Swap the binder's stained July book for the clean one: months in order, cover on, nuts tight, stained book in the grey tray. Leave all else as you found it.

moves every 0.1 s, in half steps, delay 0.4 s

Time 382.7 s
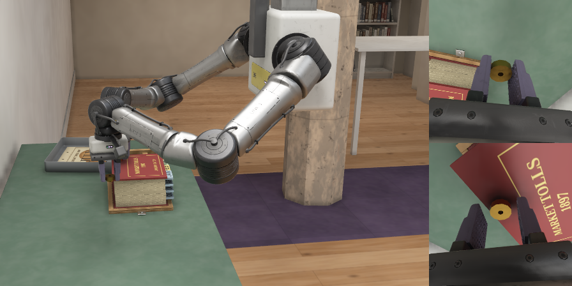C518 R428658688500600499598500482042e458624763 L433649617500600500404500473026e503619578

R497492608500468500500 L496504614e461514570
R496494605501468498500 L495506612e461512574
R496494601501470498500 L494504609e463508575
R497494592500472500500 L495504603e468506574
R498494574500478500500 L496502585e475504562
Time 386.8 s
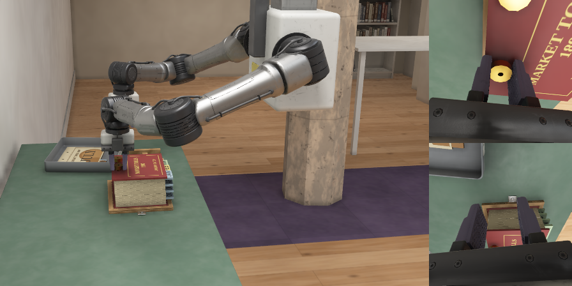C518 R426647735500600500595500531042e469610804 L431660667500600500600500503025e479605602

L499502502500614500500e493478501
L499502502502616501500
L499502502500616500500
L501502503500616500500
L501502503503614499500
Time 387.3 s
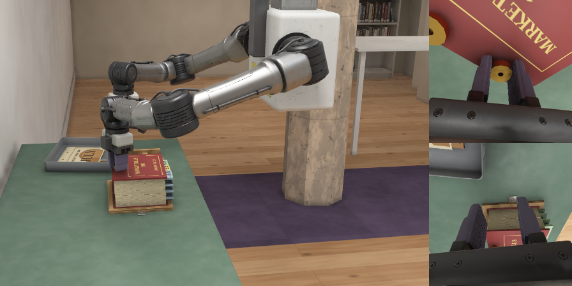C518 R426647735500600500595500531042e469610804 L431660668500600500554500416025e478600602

L502502501501608498500
L502502501500570500500
hold
L500502500
hold
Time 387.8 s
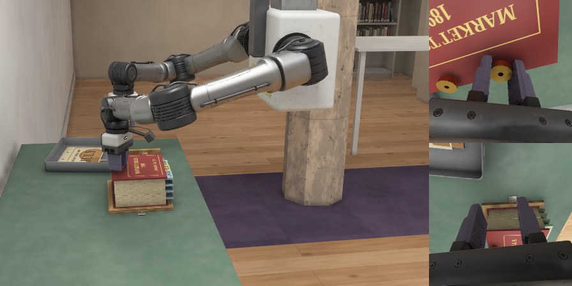C518 R426647735500600500595500531042e469610804 L431660668500600500456500410025e476596603

L500500500500500500500
hold
hold
hold
L500500500500500500510
L500500500500500500508
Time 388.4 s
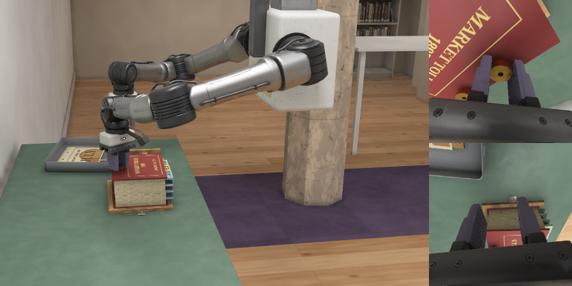C518 R426647735500600500595500531042e469610804 L431660668500600500430500428025e476595603

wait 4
L500500500500496500500
L500502500500462500500
L500502500500420500500
L500502500501392498500
L500502500500386500500
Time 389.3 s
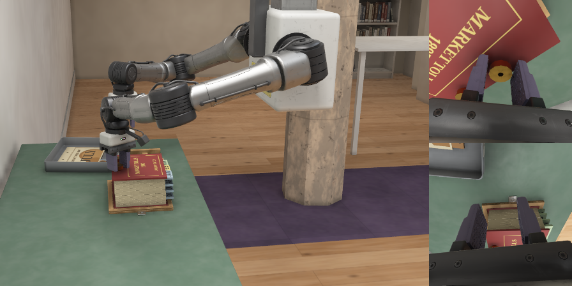C518 R426647735500600500595500531042e469610804 L431660668500600500430500428033e476595603

L500500500500386500500e503510499
L501500498500386500500
L501500498498384499500
L500500500498386499500
L499500502500386500500
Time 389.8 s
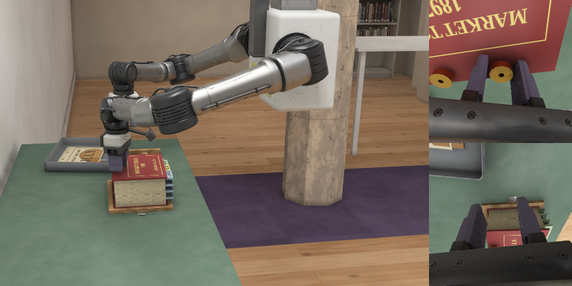C518 R426647735500600500595500531042e469610804 L431661668500600500491500400033e477598603

L500500500500386500500
L501500498500386500500e504512500
L500500500498386499500
L500500500498384499500
L500502500500384500500
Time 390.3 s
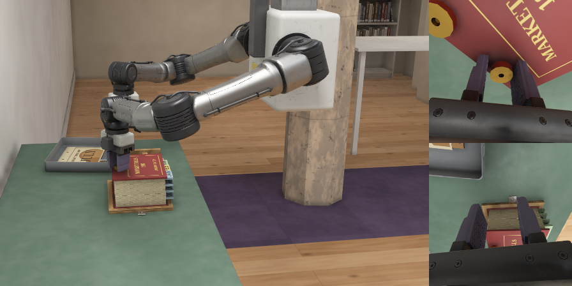C518 R426647735500600500595500531042e469611804 L431660668500600500581500441033e478603603

L500502500500386500500
L500500500500386500500
L500500500498386499500
L500500500498386499500e509520505
L500500500500386500500
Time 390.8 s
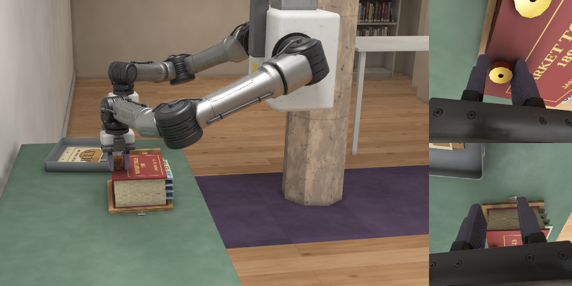C518 R426647735500600500595500531042e469610804 L431661668501600500592499539033e480607603

L500500500500384500500
L502500501500384500500
L502500501498386499500e509522509
L499500502498386499500
L498500499500386500500
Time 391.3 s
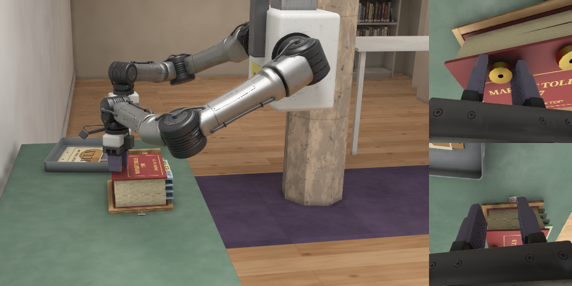C518 R426647735500600500595500531042e469610804 L431660668501600500515500599033e483614604

L500500500499386502500
L502502501497386501500
L500500500498386499500e513528518
L500500500500392500467
L498500499500424500500
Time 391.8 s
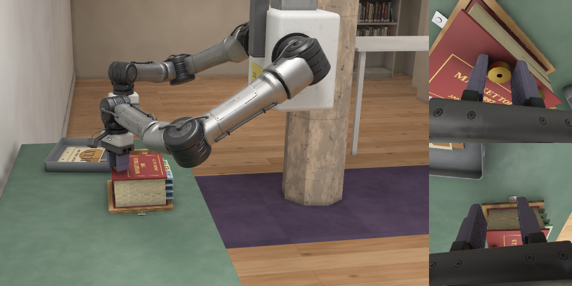C518 R426647735500600500595500531042e469610804 L431660668501600500423500563033e485621607

L502502501500464500500
L500500500
hold
hold
hold
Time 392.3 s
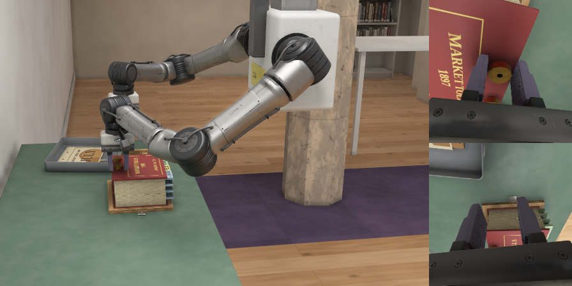C518 R426647735500600500595500531042e469611804 L431661668501600500403501477033e489628612

hold
L498500499500546500500
L498500499500590500500e487470479
L498500499502612501500
L498500499502616501500
L498500499500616500500
L498500499499616502500
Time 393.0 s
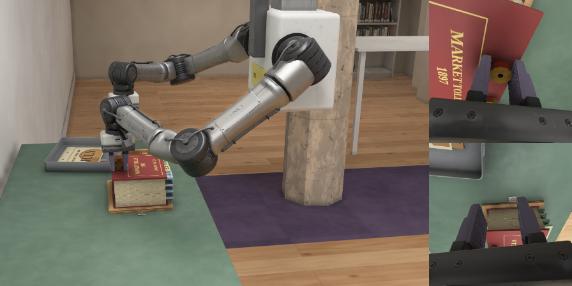C518 R426647735500600500595500531042e469611804 L431661668501600500401501483026e489628612

L498500499502614501500e486466483
L498500499502614501500
L498500499502616501500
L498500499499616502500
L498500499502616501500
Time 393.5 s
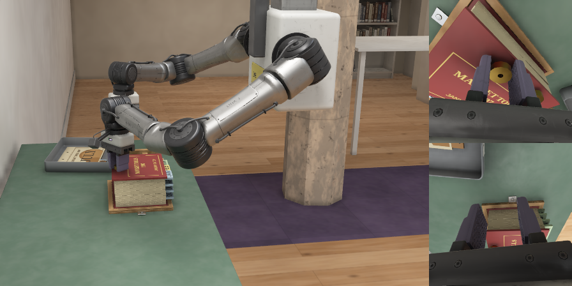C518 R426647735500600500595500531042e469610804 L431661668501600500434501575026e485620607

L498500499502614501500
L500500500500614500500e488470493
L500500500500614500500
L500500500502616501500
L500500500502616501500
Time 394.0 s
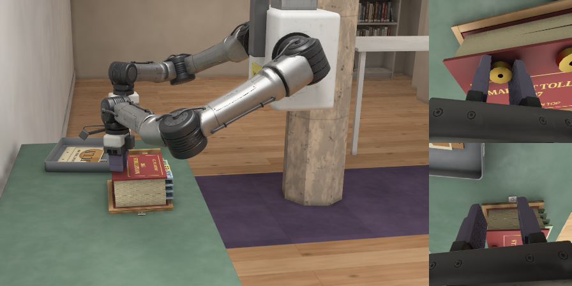C518 R426647735500600500595500531042e469610804 L431661668501600500531500595026e482613604

L500500500500614500500
L500500500500614500500
L500500500500614500500e492476498
L500500500500616500500
L500500500500616500500
